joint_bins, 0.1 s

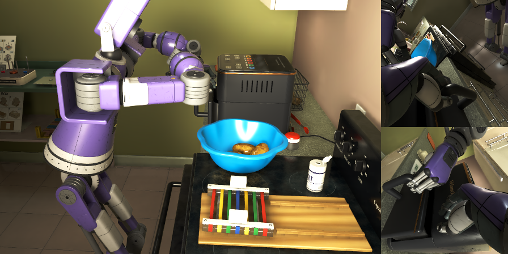R joints 106 -11 -86 101 34 -76 36, 395 275 210, 58 0 -82, 29 94 20, 16, tips 15 32 124, 23 63 126, 7 62 125, -10 41 66. L joints 72 101 -61 109 132 -65 -97, 346 378 139, 26 0 -97, 1 100 0, 14, tips 15 -29 124, 22 -56 125, 9 -59 125, -10 -42 57. Torso joints 489. Base. Camera 397 -1197 693, -6 91 -41, 100 6 0

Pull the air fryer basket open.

128 128 128 129 128 127 128 42 128 128 128 128 128 128 128 128 128 128 128 128 128 129 128 128 128 128 128 0 128 128 128 128 128 128 128 128 128 128 128 128 128 128 128 128
